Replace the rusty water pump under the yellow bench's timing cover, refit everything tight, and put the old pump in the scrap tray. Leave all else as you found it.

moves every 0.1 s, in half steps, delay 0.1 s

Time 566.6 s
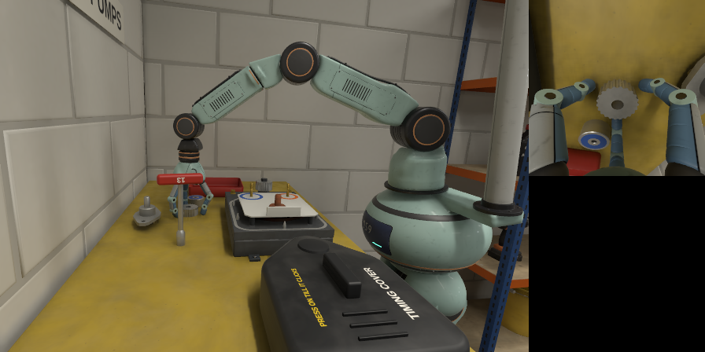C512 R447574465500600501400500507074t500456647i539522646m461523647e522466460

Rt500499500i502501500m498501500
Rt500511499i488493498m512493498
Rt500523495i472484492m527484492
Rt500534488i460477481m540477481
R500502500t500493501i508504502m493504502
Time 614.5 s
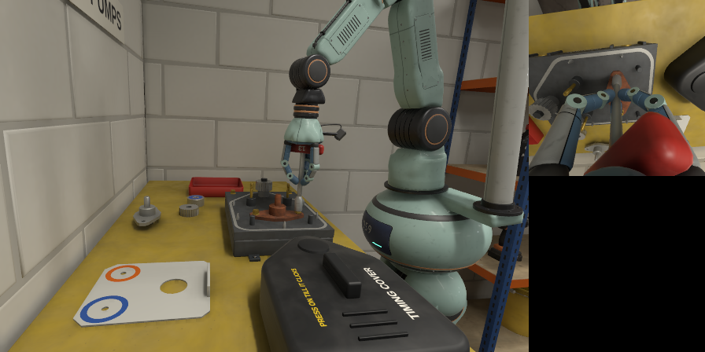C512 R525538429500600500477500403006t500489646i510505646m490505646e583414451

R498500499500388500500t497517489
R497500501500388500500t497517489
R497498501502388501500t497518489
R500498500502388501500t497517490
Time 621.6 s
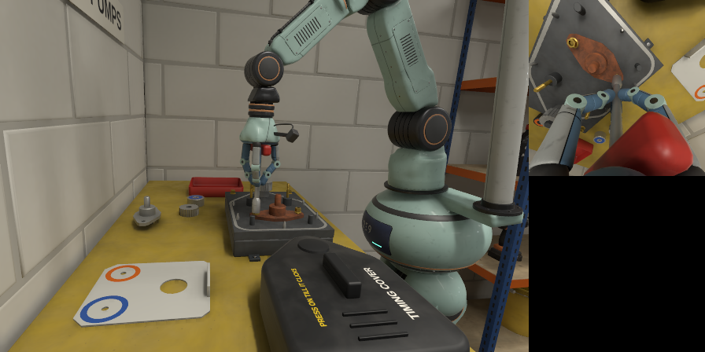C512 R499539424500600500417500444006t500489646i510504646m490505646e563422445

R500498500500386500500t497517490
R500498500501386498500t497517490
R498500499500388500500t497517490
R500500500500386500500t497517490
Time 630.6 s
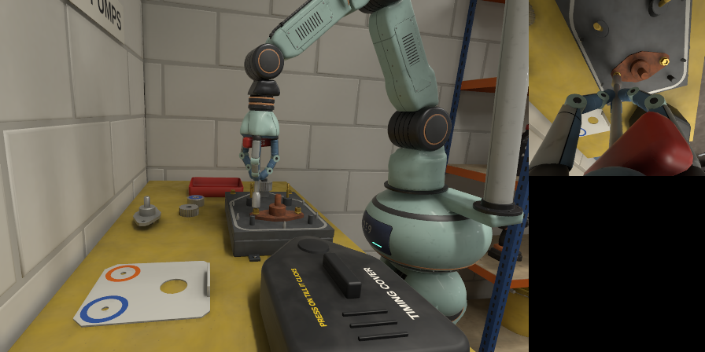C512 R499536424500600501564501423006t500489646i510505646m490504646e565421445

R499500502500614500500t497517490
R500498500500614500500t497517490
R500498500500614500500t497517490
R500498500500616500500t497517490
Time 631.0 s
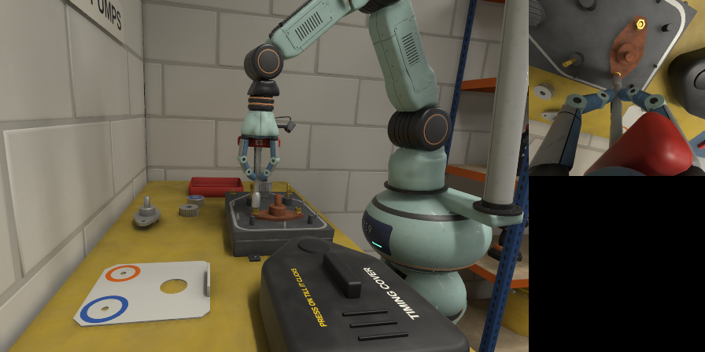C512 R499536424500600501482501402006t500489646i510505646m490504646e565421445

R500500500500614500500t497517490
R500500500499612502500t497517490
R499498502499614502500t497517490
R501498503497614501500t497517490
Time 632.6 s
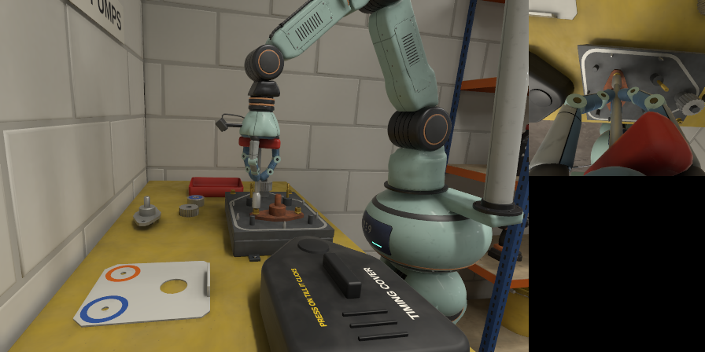C512 R499536424500600500545500590006t500489646i510505646m490504646e565421446

Rt497517490
Rt497517490
Rt497517490
R500498500500500500500t497517490
R500502500t497517490
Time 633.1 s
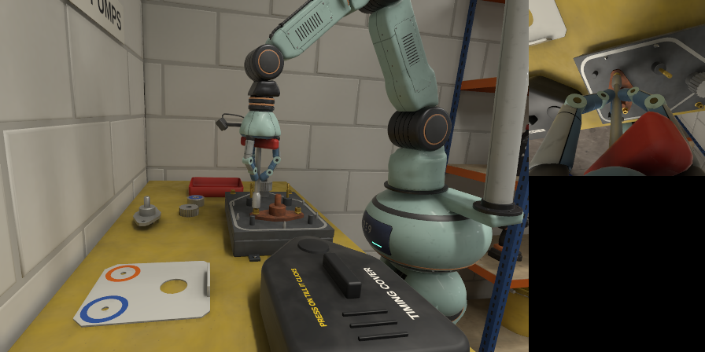C512 R499536424500600500554500584006t500489646i510505646m490504646e565421445

R500506500t497517490
R500506500t497517490
R500506500t497517490
R500508500t497517490
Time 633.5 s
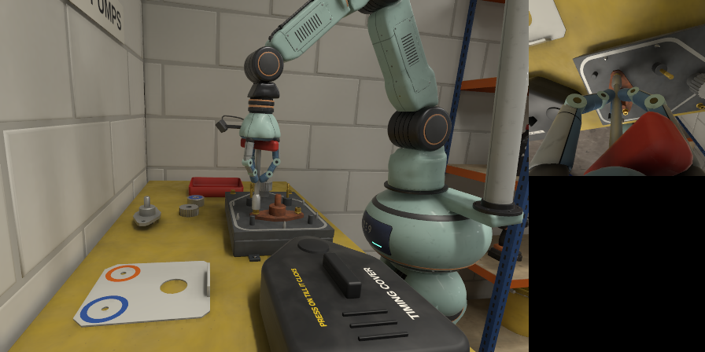C512 R499537424500600500554500584006t500489646i510505646m490504646e564422445

R500508500t497517490
Rt497517490
Rt497517490
Rt497517490
Rt497517490
R500498500500494500500t497517490
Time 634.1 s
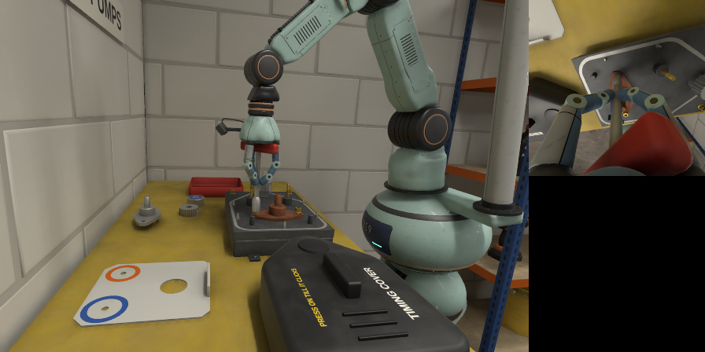C512 R499539424500600501554499584006t500489646i510505646m490504646e564422445

R500500500500454500500t497517490
R500500500500412500500t497517490
R500500500500396500500t497517490m519488486
R500500500500392500500t497517490
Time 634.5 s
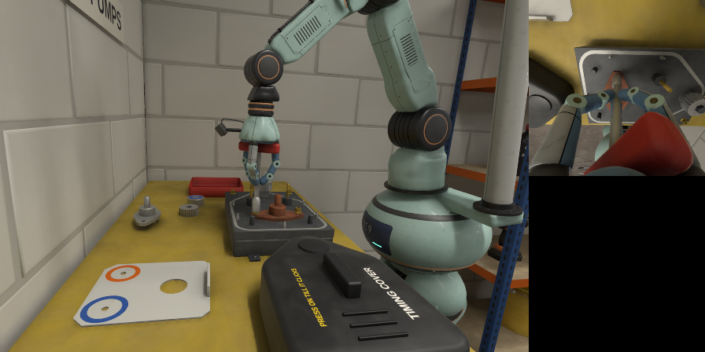C512 R499539424500600501512499599006t500489646i510505646m490504646e564422445

R500500500500392500500t497517490
R500500500500392500500t497517490
R500500500500390500500t497517490
R500500500500390500500t497517490
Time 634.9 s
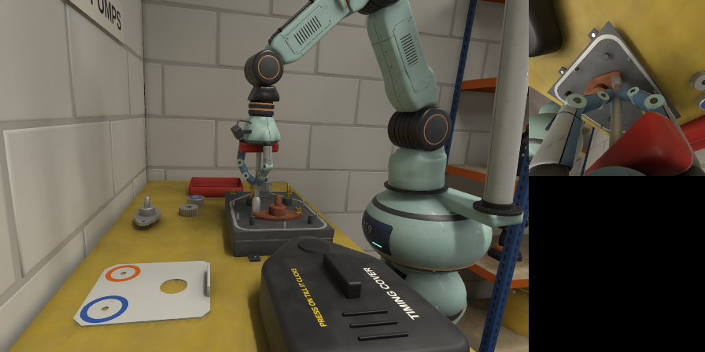C512 R499539424500600501435500576006t500489646i510505646m490504646e564422445

R500500500500392500500t497517490
R500498500500392500500t497517490
R499498502501390498500t497517490
R499500502501390498500t497517490
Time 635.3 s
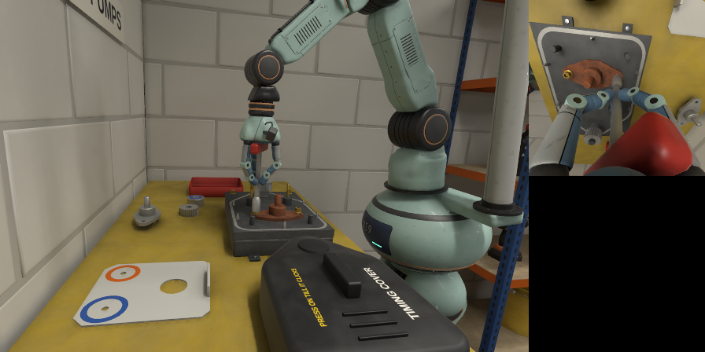C512 R499539424500600500400500504006t500489646i510505646m490504646e564422445

R500500500500390500500t497517490
R502498501500390500500t497517490
R502498501500390500500t497517490
R500500500500390500500t497517490
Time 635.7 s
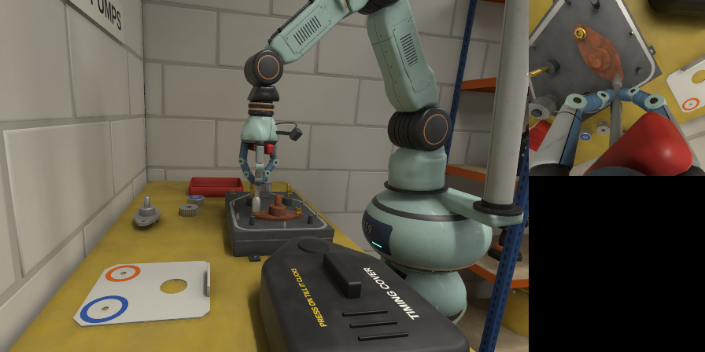C512 R499539424500600500423500437006t500489646i510505646m490504645e564422445

R500498500500390500500t497517490
R500498500503390499500t497517490
R500500500503390499500t497517490
R499498502500390500500t497517490
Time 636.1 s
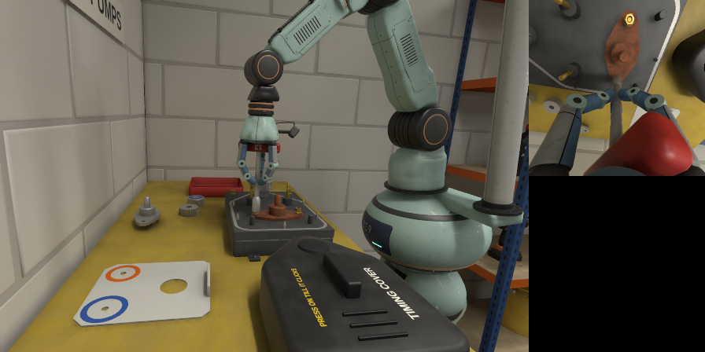C512 R499539424500600501495501400006t500489646i510505646m490505645e564422445

R499498502500390500500t497517490
R500498500500392500500t497517490
R500498500501390498500t497517490
R500500500502392501500t497517490
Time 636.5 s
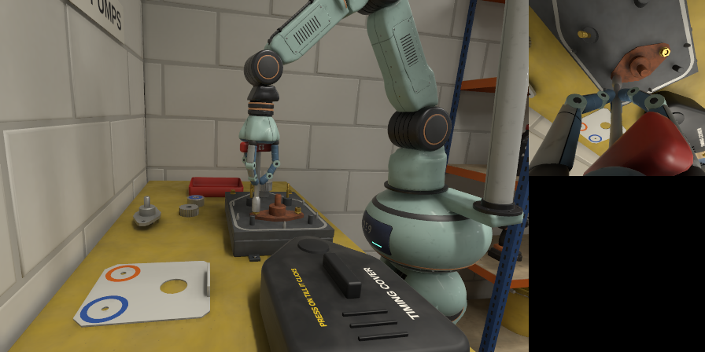C512 R499538424500600500577500437006t500489646i510505646m490504645e563422445

R500500500502390501500t497517490
R500498500500400500500t497517490
R500492500500454500500t497517490
R499486502500512500500t497517490
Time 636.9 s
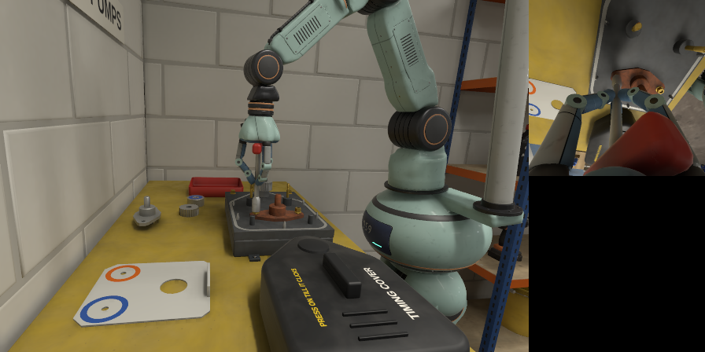C512 R499538424500600500600500505006t500489646i510505646m490504645e564422445

R500482500500526500500t497517490
R500484500500526500500t497517490
R500490500502556501500t497517490m519489487
R501496498502590501500t497517490
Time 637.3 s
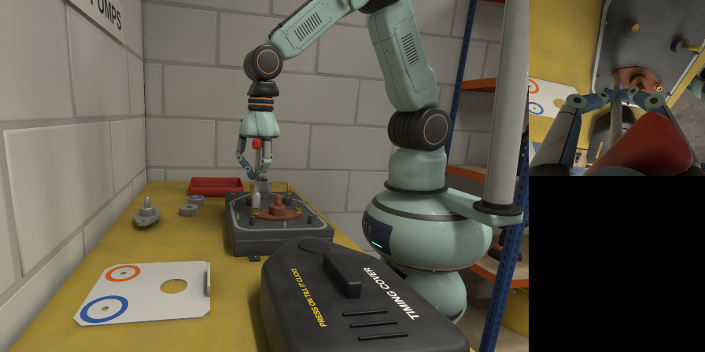C512 R499535424500600501599500484006t500489646i510504646m490504645e565421446

R501500498500606500500t497517490
R500500500499610502500t497517490
R499498502499610502500t497517490
R500498500500608500500t497517490
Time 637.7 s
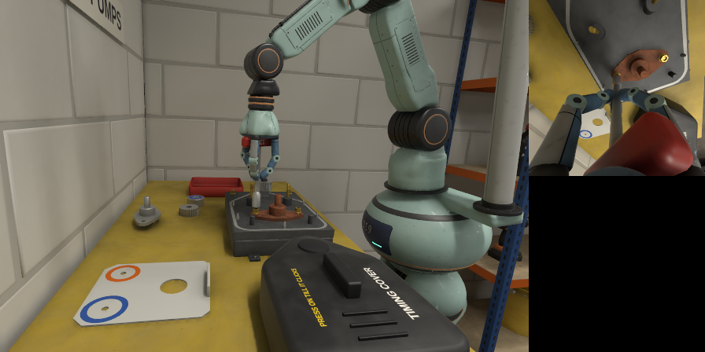C512 R499535424500600501558501418006t500489646i510505646m490505646e565421446

R500500500500608500500t497517490
R500500500500608500500t497517490
R500498500498608499500t497517490
R499498502499608502500t497517490
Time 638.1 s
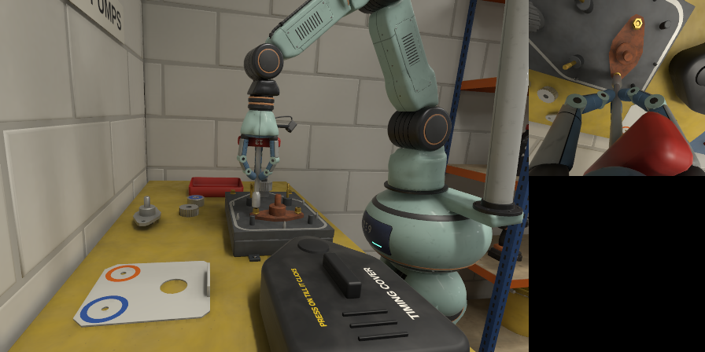C512 R499535424500600501479501402006t500489646i510505646m490505646e565421445

R499498502500608500500t497517490
R500498500500608500500t497517490
R500500500500610500500t497517490
R502500501499610502500t497517490
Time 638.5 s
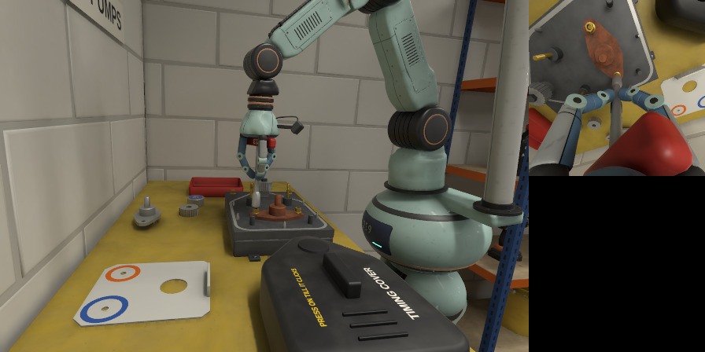C512 R498535424500600501414501449006t500489646i510505646m490505646e565421445

R502500501499608502500t497517490
R502498501500610500500t497517490
R500498500500610500500t497517490
R500498500500610500500t497517490
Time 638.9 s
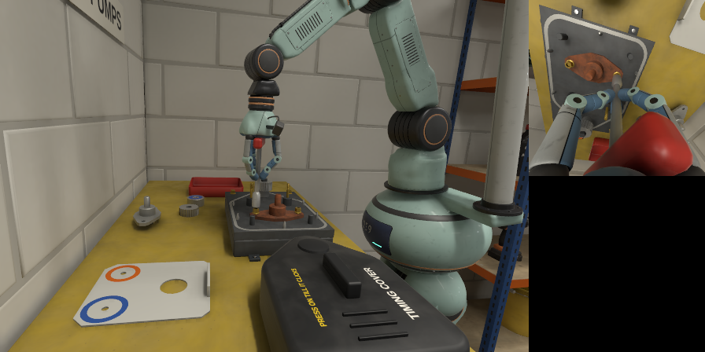C512 R499535424500600501404500529006t500489646i510505646m490505646e565421446

R501500498500610500500t497517490
R502500501499600502500t497517490
R500498500499564502500t497517490
R500498500500522500500t497517490
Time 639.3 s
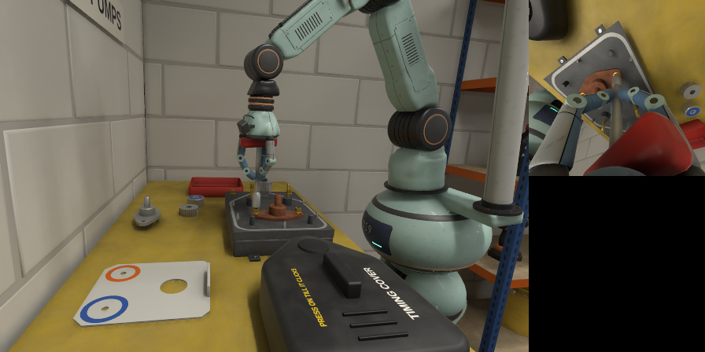C512 R499536424500600500450500587006t500489646i510505646m490505646e565421446

Rt497517490
Rt497517490
Rt497517490
R501500498t497517490
R499504497t497517490
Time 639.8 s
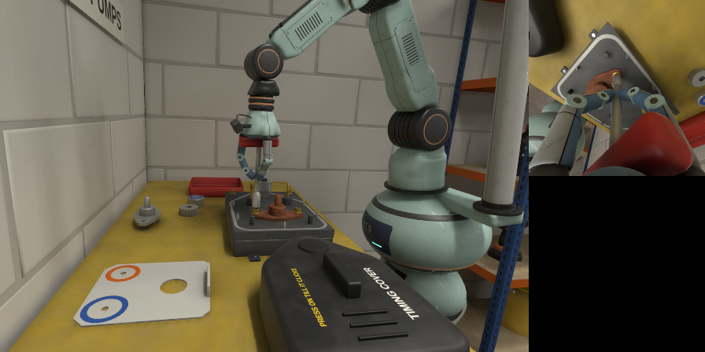C512 R499536424500600501454499589006t500489646i510505646m490505646e565421446

Rt497517490
R500502500t497517490
R500504500t497517490
R500506500t497517490
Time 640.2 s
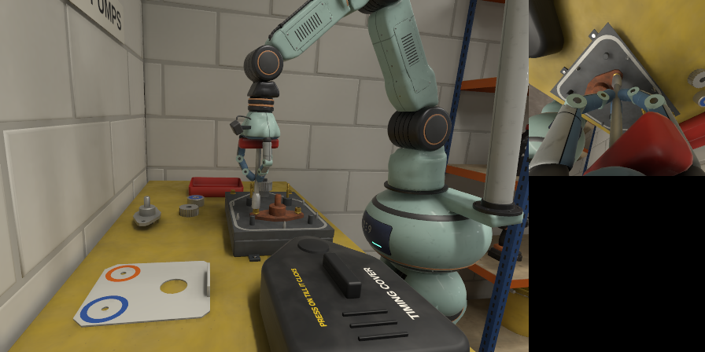C512 R499537424500600501454499589006t500489646i510505646m490505646e564422445

R500508500t497517490
R500506500t497517490
R500504500t497517490
Rt497517490
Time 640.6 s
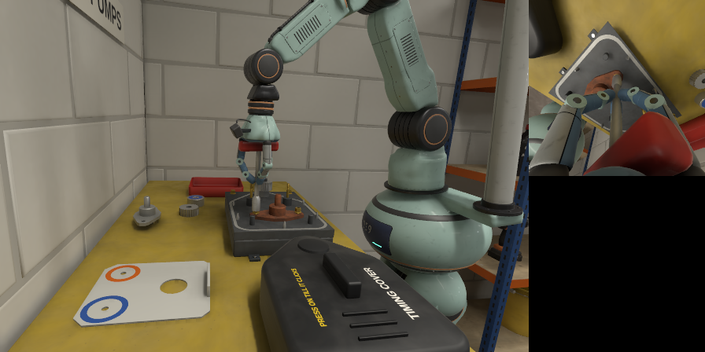C512 R499538424500600501454499589006t500489646i510504646m490504646e564422445

Rt497517490
Rt497517490
R500498500500492500500t497517490
R500500500500452500500t497517490
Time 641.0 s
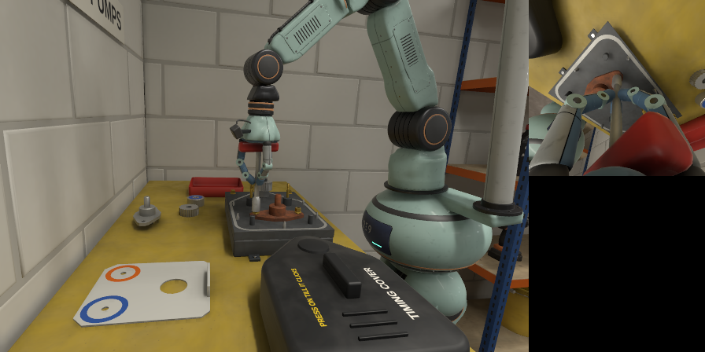C512 R499538424500600501452499588006t500489646i510505646m490504646e564422445

R500500500500410500500t497517490
R500500500500390500500t497517490
R500500500500386500500t497517490
R500500500500386500500t497517490
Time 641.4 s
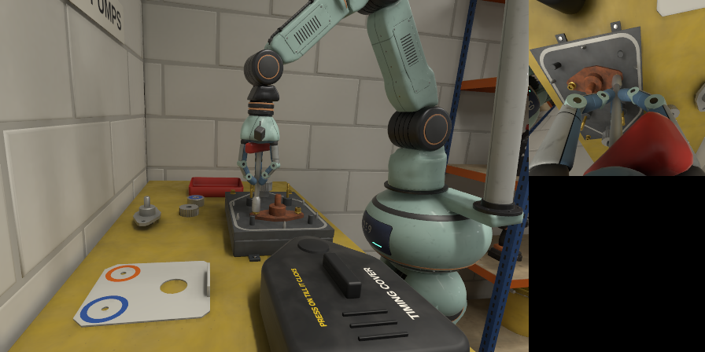C512 R499538424500600501404500530006t500489646i510504646m490504646e564422445

R500500500500388500500t497517490
R500500500500388500500t497517490
R500500500500386500500t497517490
R500500500501386498500t497517490
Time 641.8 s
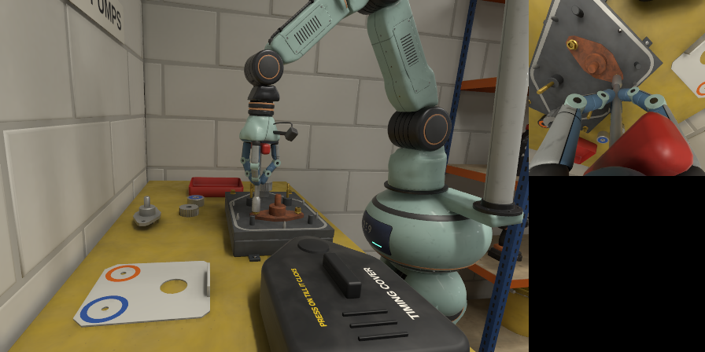C512 R499538424500600500415500448006t500489646i510504646m490504646e564422445

R500500500501384498500t497517490
R500500500500386500500t497517490
R499498502500388500500t497517490
R499498502500386500500t497517490
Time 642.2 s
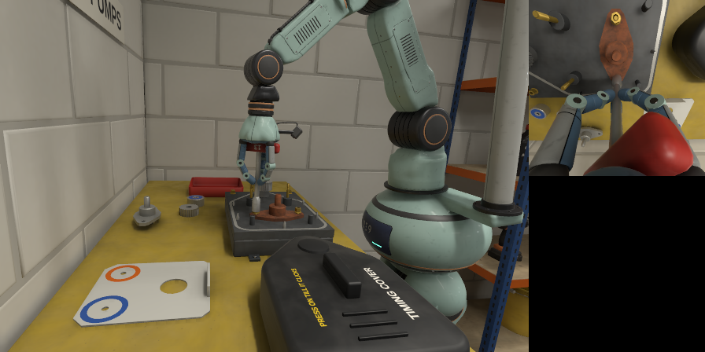C512 R499538424500600501485501401006t500489646i510505646m490505646e564422445

R500498500500386500500t497517490
R500498500500386500500t497517490
R500500500503386499500t497517490
R500498500502386501500t497517490
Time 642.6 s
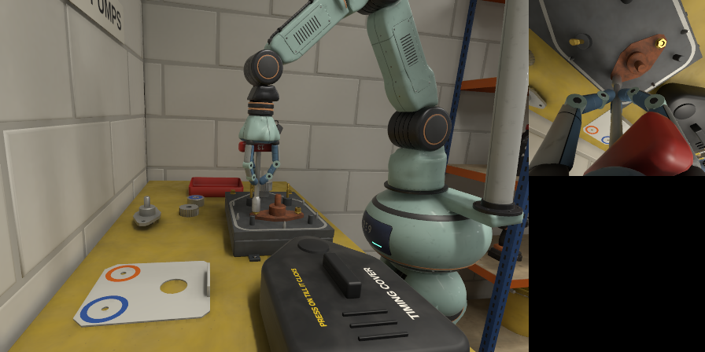C512 R499538424500600501567500425006t500489645i510505646m490505646e564422445

R500498500500388500500t497517490
R500500500501386498500t497517490
R498498499501396498500t497517490
R500492500500452500500t497517490
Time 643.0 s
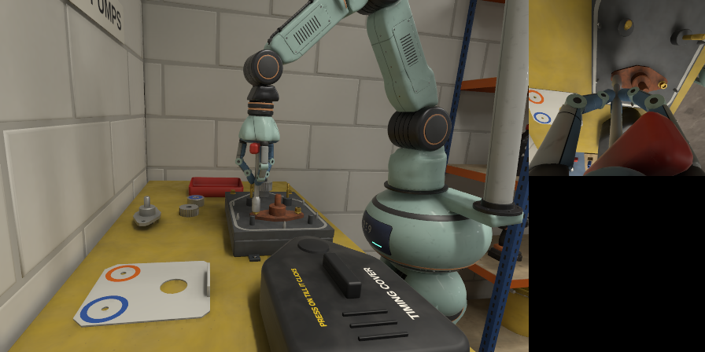C512 R499538424500600501600500490006t500489646i510505646m490505646e563422445

R502486501499510502500t497517490
R502484501500520500500t497517490
R500484500t497517490
R498490499500502500500t497517490
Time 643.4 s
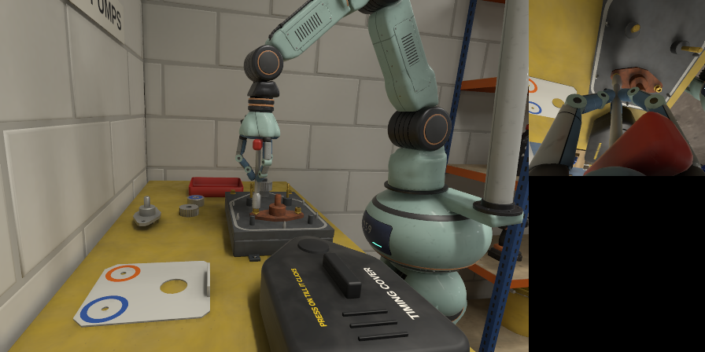C512 R499535424501600501600500493006t500489646i510505646m490505646e565421445

Rt497517490
Rt497517490
Rt497517490
R500494500t497517490
R500476500500508500500t497517490
R498452499500516500500t497517490
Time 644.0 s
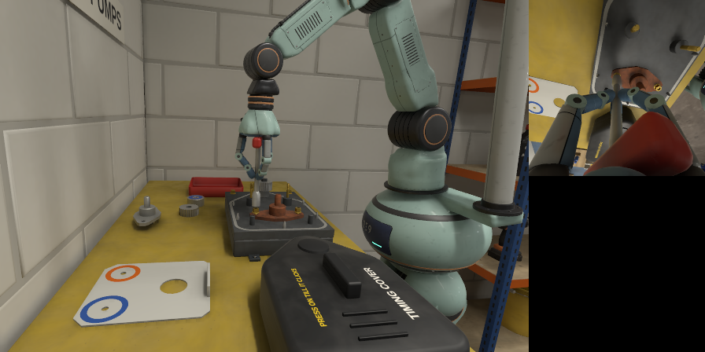C512 R499534424500600501600500492006t500489646i510505646m490505646e566421446

R482428495500530500500t497517490
R459418489500540500500t497517490
R423442481500544500500t497517490
R394478474500544500500t497517490
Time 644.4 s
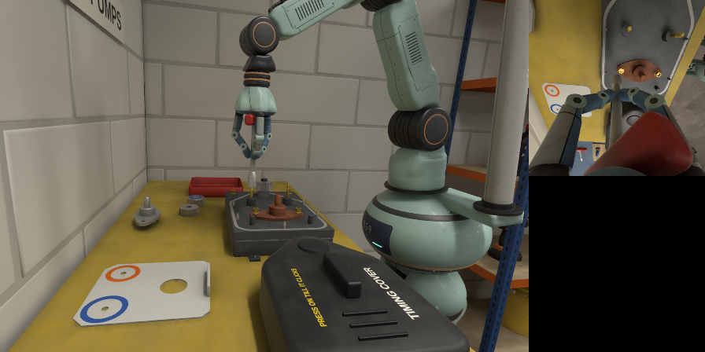C512 R492519422500600501595500468006t500489646i510505646m490505646e565421445

R381498469500542500500t497517490
R381504469500540500500t497517490
R388518472501542503500t497517490
R400538475501546503500t497517490
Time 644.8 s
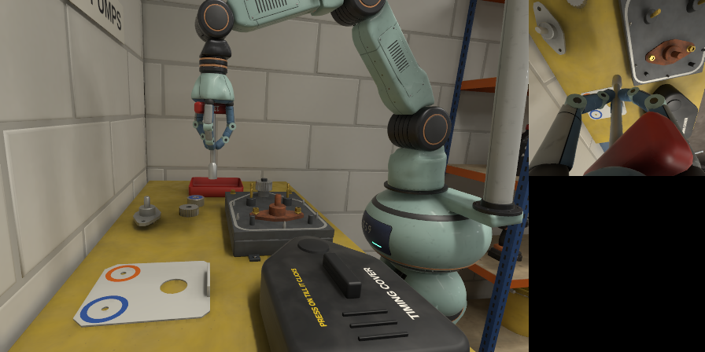C512 R466519416501600501579500439006t500489646i510505646m490505646e544438439

R436574483501546503500t497517490
R471608492501544503500t497517490
R494620498498542503500t497517490
R500616500498538503500t497517490
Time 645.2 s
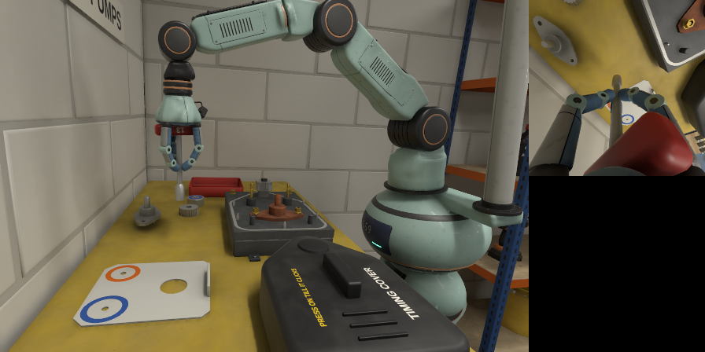C512 R455537413501600502554501416006t500489646i510505646m490505646e533451436

R500596500501530503500t497517490
R500572500502522501500t497517490
R501544498499512502500t497517490
R502524501499504502500t497517490
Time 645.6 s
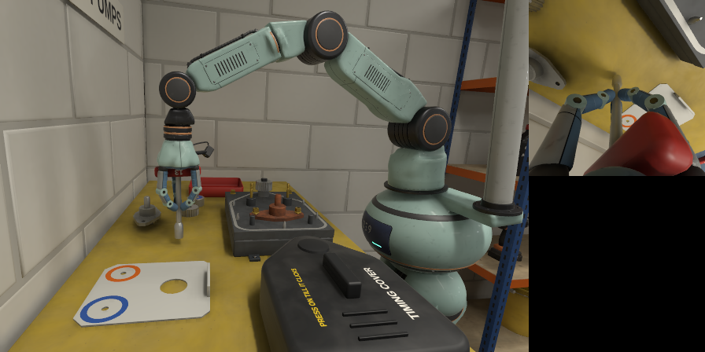C512 R454555413500600502537502407006t500489646i510505646m490505646e530456435

Rt497517490
Rt497517490
Rt497517490
Rt497517490
R501504498t498513493i484490489m515491491
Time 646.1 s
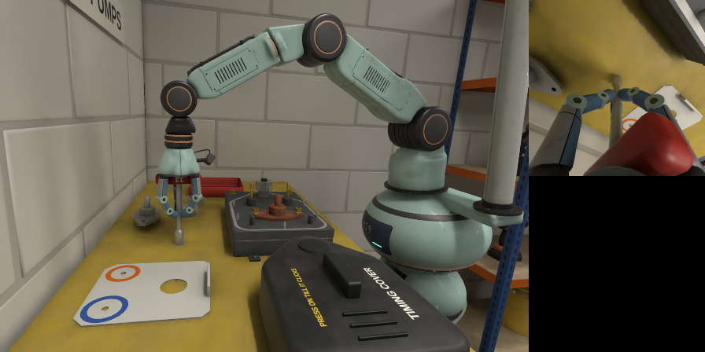C512 R455558413500600501535501406006t500489646i510505646m490505646e530457435

R501502498t499505498i494496497m505497497
R500500500t500499500i501500500m499500500
Rt500497500i503502500m497502500
R500500500
R500498500
hold
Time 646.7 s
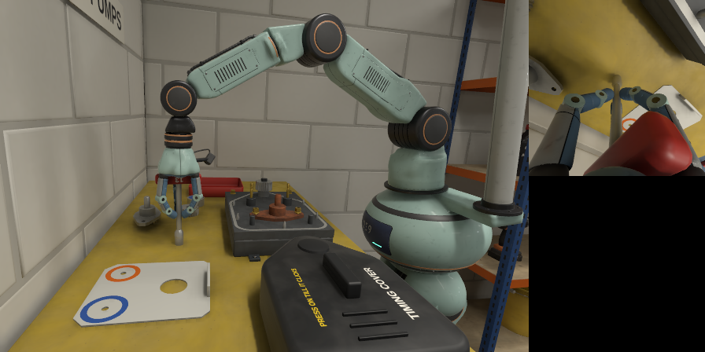C512 R455557413500600501535501406012t500486646i513506646m488506646e530457435

R500498500t500499500i501501500m499501500
hold
Rt500498501i501501501m499502501
Ri501501501m499501501
Rt500498501i501501501m498501501
Rt500490503i508505503m491505503
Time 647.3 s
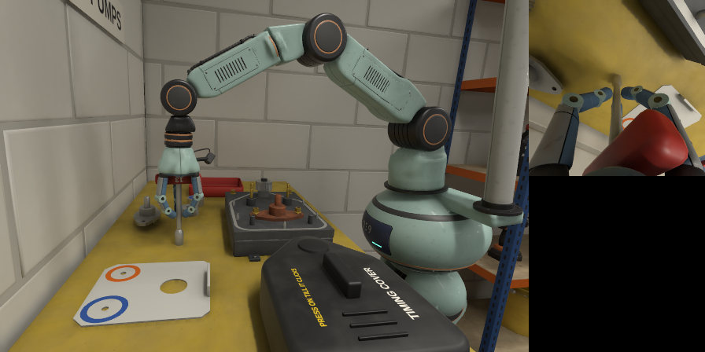C512 R455557413500600501535501406017t500483647i514508647m486508647e530457435

Rt500469506i526516506m473516506
Rt500450503i545526503m455526503
Rt500449498i548528497m452528497
Rt500465495i535520494
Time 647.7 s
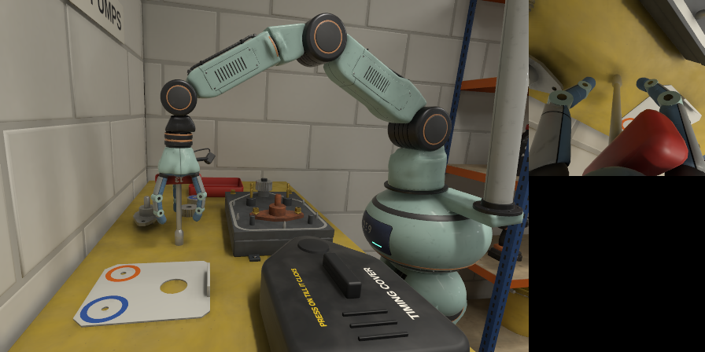C512 R455557413500600501535501406107t500437652i553530652m447530652e530457435

Rt500480495
Rm493504497
hold
hold
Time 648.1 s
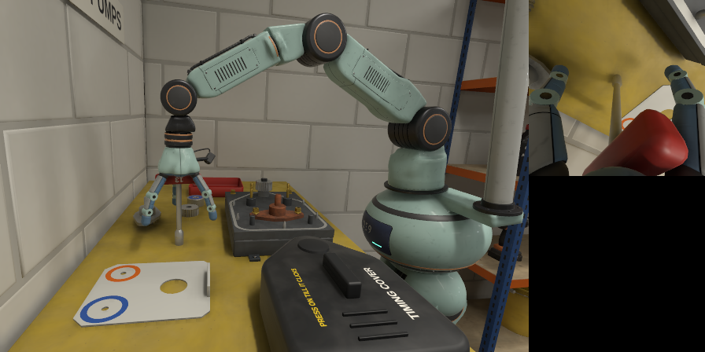C512 R455557413500600501535501406142t500418647i570541647m430540647e530457435

R500492500t500509500i493496500m507496500
R500486500t500513500i490494500m511494500
R500478500t500512500m510494500
R500472500t500509499i492495499m509495499
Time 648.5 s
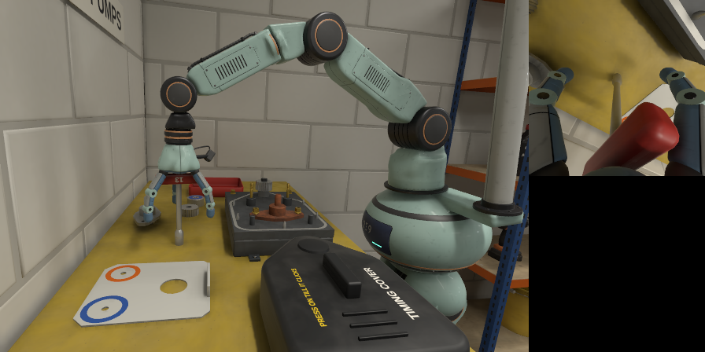C512 R455554413500600501535501406125t500429647i561535647m439535647e531456435

R500464500t500506500i491495500m510494500
R500460500t500505500i491495500m510494500
R502458501t500505500i490495500m511494500
R500456500t500507500i490495500m510494500
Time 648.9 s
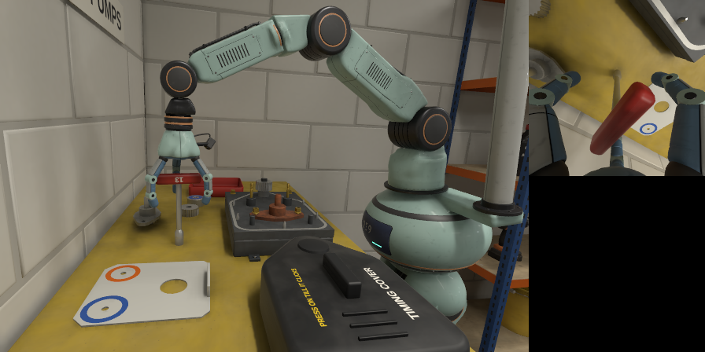C512 R455547413500600501535501406107t500436647i553530647m449529647e532453436

R500456500t500508500i490495500m510494500
R500458500t500508500i490494500m510494498
R500458500t500508500i490494497m510494494
R500456500t500508500i490494492m510494490
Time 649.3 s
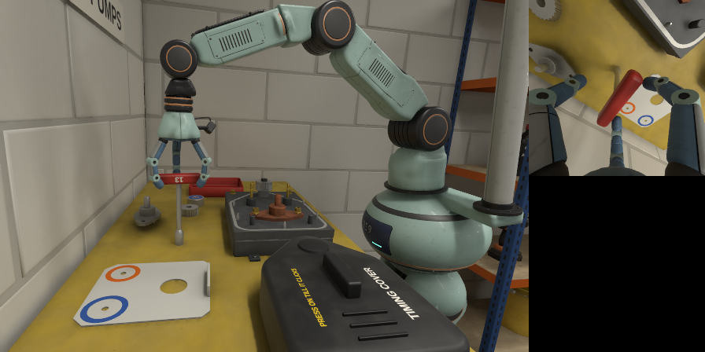C512 R455536413500600501535501406079t500446647i540523646m463521645e535449436

R500456500500502500500t500508500i490494488m511494488
R503454499500504500500t500511495i490494488m510494491
R513458502500506500500t500512492i490494493m510495496
R527464506500508500500t500512489i490494497m508495499
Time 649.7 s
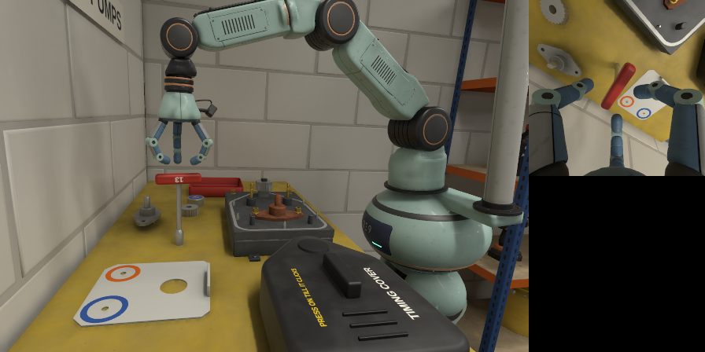C512 R456526413499600501532501405051t500459643i527516633m475514633e537445437

R541478511501508498500t500513490i495497499m505497500
R550492512501510498500t500510493i495497499m503498499
R554500513498510499500t500508497
R556500514498508499500t500505499i498499500
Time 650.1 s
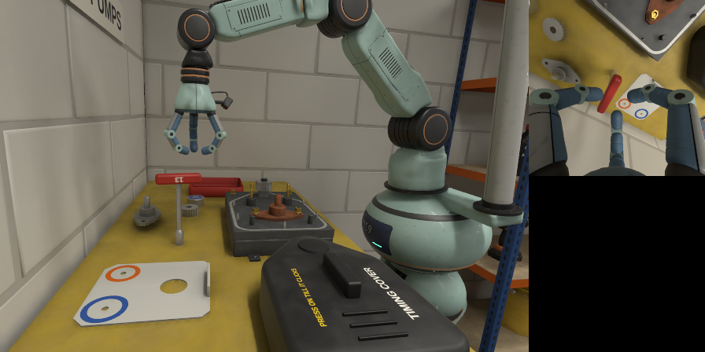C512 R466524416500600501526501403033t500472633i520512632m480511633e546436440

R555500516500508500500t500505500
R556500514500508500500t500499501
R554500513501508498500t500503500
R554500513501508498500
